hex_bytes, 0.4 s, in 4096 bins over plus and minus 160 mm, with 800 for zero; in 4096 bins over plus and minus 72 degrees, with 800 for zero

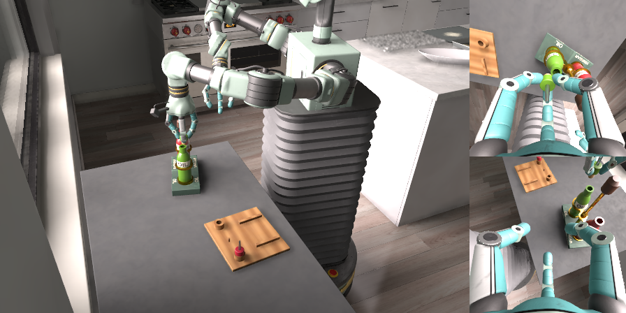R -53 652 1328, 2 67 -74, -88 36 30, 64, tips 0 -41 146, 35 20 147, -34 20 146. L -168 664 1132, 1 100 0, -93 1 37, 19, tips 0 16 145, 15 -9 146, -16 -9 146. Base. Camera 880, 0 55 84, 100 0 0

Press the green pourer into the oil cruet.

8037FF7FD7FE7F87FC8B68008008008008008008008008007B386A8E680780180BD0A80080D81380080080080F8017FE800800800
